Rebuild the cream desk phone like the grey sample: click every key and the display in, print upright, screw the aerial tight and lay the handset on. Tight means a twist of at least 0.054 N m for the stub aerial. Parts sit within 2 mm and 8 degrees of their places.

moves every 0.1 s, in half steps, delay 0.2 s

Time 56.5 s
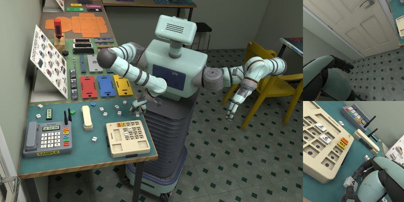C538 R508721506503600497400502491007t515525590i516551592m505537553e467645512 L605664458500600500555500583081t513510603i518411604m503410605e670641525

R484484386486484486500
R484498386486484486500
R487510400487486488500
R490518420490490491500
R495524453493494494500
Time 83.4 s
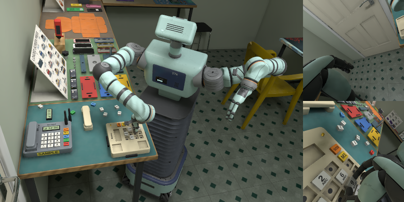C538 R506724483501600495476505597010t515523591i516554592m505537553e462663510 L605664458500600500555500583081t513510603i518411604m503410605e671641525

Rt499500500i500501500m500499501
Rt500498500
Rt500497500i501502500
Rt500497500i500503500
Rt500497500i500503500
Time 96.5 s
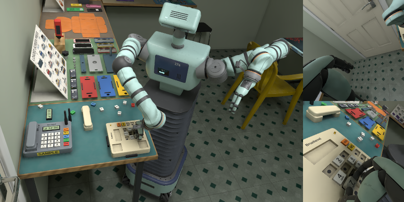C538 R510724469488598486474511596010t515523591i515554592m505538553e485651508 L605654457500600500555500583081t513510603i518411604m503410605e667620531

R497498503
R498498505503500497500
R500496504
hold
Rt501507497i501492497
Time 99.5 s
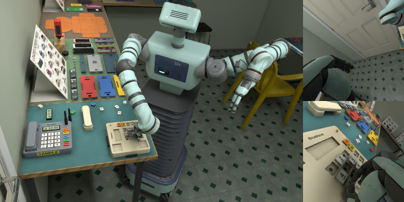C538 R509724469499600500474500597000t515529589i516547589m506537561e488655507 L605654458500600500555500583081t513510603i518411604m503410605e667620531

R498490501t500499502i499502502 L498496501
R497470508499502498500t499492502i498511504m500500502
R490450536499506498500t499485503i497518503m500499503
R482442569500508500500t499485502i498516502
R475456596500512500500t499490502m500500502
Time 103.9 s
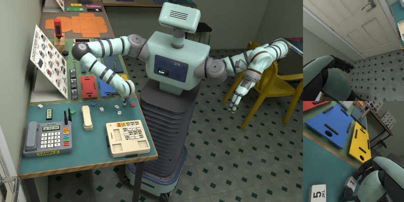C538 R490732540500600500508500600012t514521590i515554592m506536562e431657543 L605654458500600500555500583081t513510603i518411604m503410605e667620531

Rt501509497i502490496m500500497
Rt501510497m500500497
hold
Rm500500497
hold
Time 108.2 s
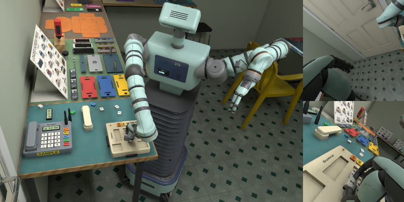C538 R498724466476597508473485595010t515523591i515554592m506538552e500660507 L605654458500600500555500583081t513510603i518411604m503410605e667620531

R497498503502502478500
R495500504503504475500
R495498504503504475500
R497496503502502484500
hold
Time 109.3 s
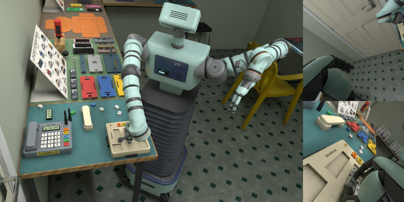C538 R499724466496599511473488596010t515523591i515554592m506538552e496661507 L605654458500600500555500583081t513510603i518411604m503410605e667620531

Rt500497500i499502500
Rt500497500i500502500
Rt500497500i500503500
Rt500499500i500503500
R498498507i499503500
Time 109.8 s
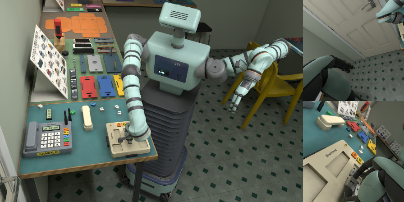C538 R499724466496599511473488596015t515519591i514557592m506538552e496661507 L605654458500600500555500583081t513510603i518411604m503410605e667620531

R495492508493500498500
R497484508487500494500t500503500i500498500m500499510
R497484508484500493500t500509500i501491500
R496488506487502494500t500507500i501495500
Rt500503499i501498499m499500502
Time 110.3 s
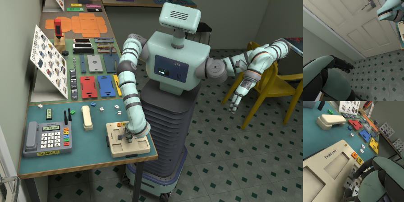C538 R498722466498600505473495596014t515520591i514558592m506536557e490656507 L605654458500600500555500583081t513510603i518411604m503410605e667620531

Rt499497500i500498500m499500501
R500500504t500502500i500495500
R500502504t500502500
R497506503t500503500
R498512505t500503500
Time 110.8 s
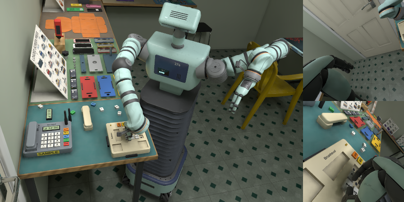C538 R498722466500600501473499596005t515526591i515550592m505536562e485653508 L605654457500600500555500583081t513510603i518411604m503410605e667620531

R500514504t500503500
R500516504
R499514503t500499500i500499500
Rt501503499i501496499m500501498
Rt501507497i501493497m501500497
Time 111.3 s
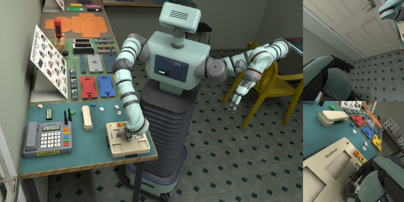C538 R498724466500600500474500596001t515529590i515548590m505536562e485654508 L606654458500600500555500583081t513510603i518411604m503410605e667620531

Rt501508497i501492497
R499506503499498498500m500500498
R499486503499494498500t500499501i500499501m499500500
R497464508500488500500t499491503i498509503m500500502
R488448537500470500500t499487503i498515503m500500502
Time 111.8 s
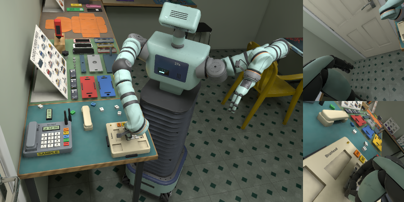C538 R498724467500600500473500596000t515534587i516544588m505536559e485655508 L605654458500600500555500583081t513510603i518411604m503410605e667620531

R480446570500450500500t499487503i498514503m500500502
R476462587500440500500m500500502
R475482591500434500500
R476496587502434499500t500499500
R476502582504434500500
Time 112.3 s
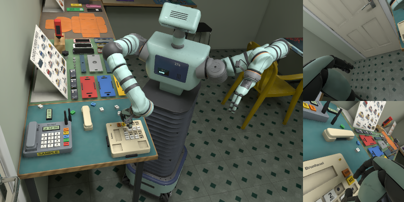C538 R494714481500600499436501577015t514520591i514559592m505536562e473637514 L605654458500600500555500583081t513510603i518411604m503410605e667620532

R474504583503434501500
R474506587503436501500
R476506587503442501500
R476506582502450499500
R482504565502464499500
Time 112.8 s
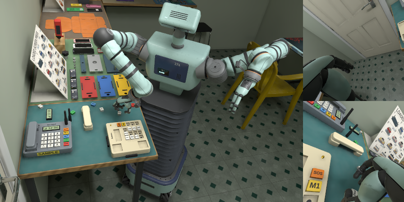C538 R487715504500600500403500525016t514520591i514559592m505536562e462626524 L605654457500600500555500583081t513510603i518411604m503410605e667620531

R488502546500478500500
R492500524500490500500
R497498510
R499498503503500501500
hold
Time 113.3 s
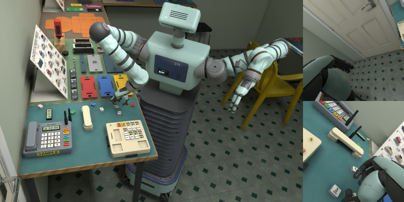C538 R484716517500600499400500500016t514520591i514559592m505536562e456623529 L605654458500600500555500583081t513510603i518411604m503410605e667620531

R499498503500500500500
R499500503
R499514503
R499532503
R499548503
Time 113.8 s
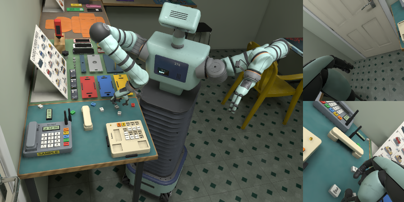C538 R484717517500600500400500500016t514520591i514559592m505536562e457623529 L605654458500600500555500583081t513510603i518411604m503410605e667620531

R501556502
R499546503
R499532503
R499514503
R499502503
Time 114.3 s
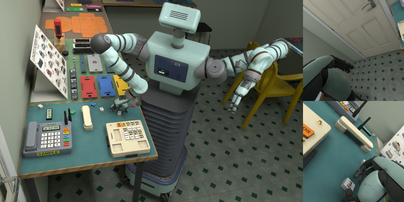C538 R484731517500600501400500500016t514520591i514559592m505536562e459634521 L605654457500600500555500583081t513510603i518411604m503410605e667620531

hold
Rt500503500i500497500
Rt500505500i500495500
R499498503i501495500
Ri501495500
Ri501495500
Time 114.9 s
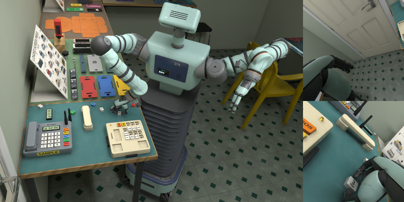C538 R484732517500600500400500500011t514522591i514556592m505536562e459635521 L605654458500600500555500583081t513510603i518411604m503410605e667620531

Rt500502500i500495500
Rt500499499i500498499
Rt501503498i501496497m500500498
Rt501508496i502493495m500500497
Rt501509496i501492496
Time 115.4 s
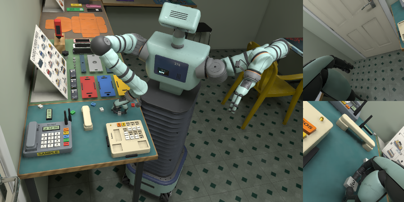C538 R484732517500600500400500500008t514523591i515552592m505536562e459635521 L605654458500600500555500583081t513510603i518411604m503410605e667620531

Rt501510496i501491496m500500497
Ri501490496m500500497
hold
Rm500500497
hold
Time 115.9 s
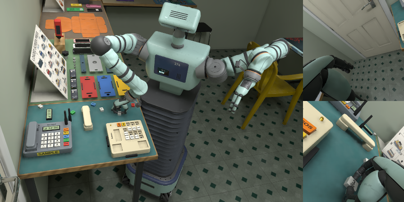C538 R484732517500600500400500500006t515525590i515551591m505536558e459635521 L605654458500600500555500583081t513510603i518411604m503410605e667620531

hold
Rm500500498
R500498500
hold
Rm500501499
hold
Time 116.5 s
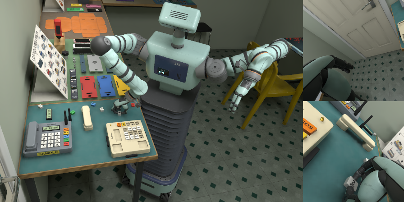C538 R484732516500600500400500500006t515525590i515551592m505536554e459635521 L605654458500600500555500583081t513510603i518411604m503410605e667620531

hold
R499482503
R499462498497498499500
R504442483494494496500
R511432461491488493500e486452536
R518446435487482490500
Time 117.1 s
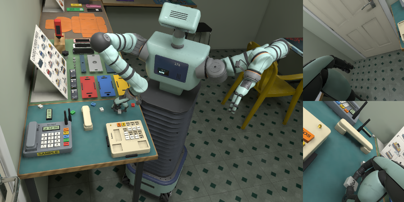C538 R484726515501600499400501499006t515525590i515550592m505537553e458632523 L605654457500600500555500583081t513510603i518411604m503410605e667620531

R524466411487480488500
R526482400486478486500
R526494400488478485500
R522504412489484487500
R518512431489488489500
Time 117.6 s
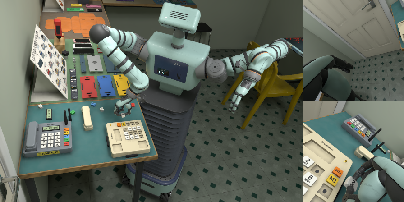C538 R491716493513599490403511480006t515525590i515550592m505537553e457624528 L605654458500600500555500583081t513510603i518411604m503410605e667621531

R510518460493492494500
R503520486497496497500
R501514497
R498508501
hold
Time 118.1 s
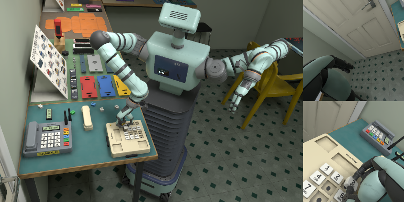C538 R494720479520597486405516472006t515525590i515551592m505537553e458630524 L605654458500600500555500583081t513510603i518411604m503410605e667621531

hold
hold
R501502502
R501506502
R499508503
R500506504
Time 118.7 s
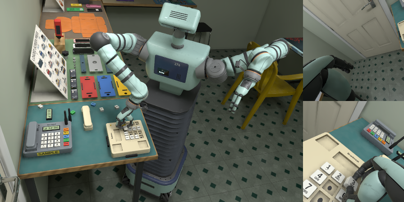C538 R494722479520597486405516472006t515525590i515551592m505537553e458631523 L605654458500600500555500583081t513510603i518411604m503410605e667621531

R496504506
R491502505
R495498504508500503500
R498498501518500508500t500509496i502490494m500501499
R500498500521500511500
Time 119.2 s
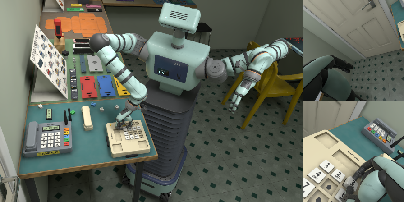C538 R493724480520597487405515472006t515525590i515551592m505537553e457633523 L605654458500600500555500583081t513510603i518411604m503410605e667621531

R502496499519500510500
R500496500511500506500
hold
hold
Rt500507497i501492496
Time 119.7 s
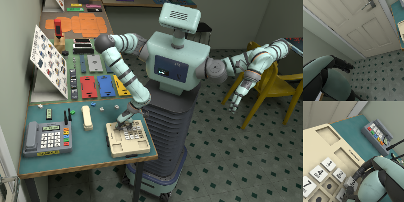C538 R494724479512599502404512474007t514525591i515551592m505538552e464632520 L605654458500600500555500583081t513510603i518411604m503410605e667620531

Rt500503499i501497499
Rt500499500i500501500
Rt500498500
Rt500498500i500502500
Rt500497500i500502500
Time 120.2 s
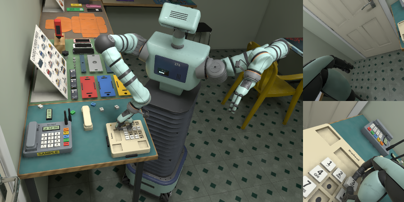C538 R494724479512599502404512474008t514524591i515552592m505538552e464632520 L605654458500600500555500583081t513510603i518411604m503410605e667621531

Rt500497500i500503500
Rt500498500i499504500m500499501
Rt500501500i499503499m500499505
R501490504498500507500
R501484504498500516500t500503500i500496500m500499509
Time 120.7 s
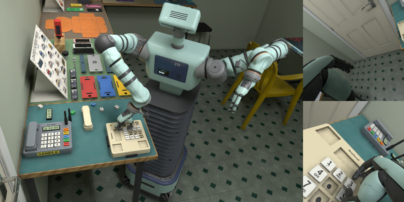C538 R494724480512599501404512474014t514521591i514556592m505538553e464632520 L605654458500600500555500583081t513510603i518411604m503410605e667621531

R503486501498498516500t501505500i501495500
R504490500499498513500i501495500
R501494502499500509500t500504500i501494500
hold
R499500503i500497500
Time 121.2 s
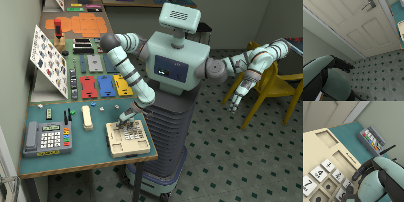C538 R494721479500600500404500473006t515526591i515552592m505536562e470629518 L605654458500600500555500583081t513510603i518411604m503410605e667620531

R500502504t500502500
R500508504t500502500
R499514503t500500499i500498499
R500514500t501503498i501495498m500500498
R499514503t500501500i500499500m500501500
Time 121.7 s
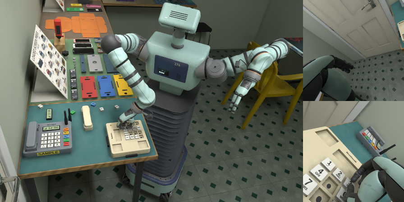C538 R494723480500600500404500473001t515529591i515548592m505536563e471630517 L605654458500600500555500583081t513510603i518411604m503410605e667620531

R499512503t501504499i501497499m500500499
Rt501507498i501495498m500500497
Rt501509497i501493497m500500497
Rm500500497
R501506502i501495499m500500498
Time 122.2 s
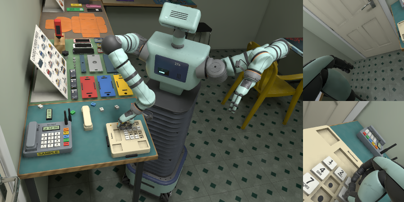C538 R494724480500600499404499473000t515534587i516544588m506536560e471631517 L605654458500600500555500583081t513510603i518411604m503410605e667621531

R503488503t500500501i500499501m500499500
R499466503t500496502i499503503m500500502
R478436509500506500500t499488503i498513503m500500504
R454420520500512500500t499485501i498518502m500501503
R425432529500516500500t499487501i498514501m500500502
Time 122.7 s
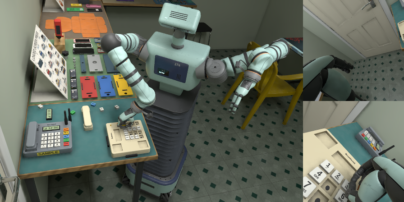C538 R493720479500600500404500474000t515533589i516545590m506536559e471629518 L605654457500600500555500583081t513510603i518411604m503410605e667621531

R400452535500518500500t499491501
R388470537500520500500t499495501
R384482539500522500500
R385490540503524501500
R385494540501526502500
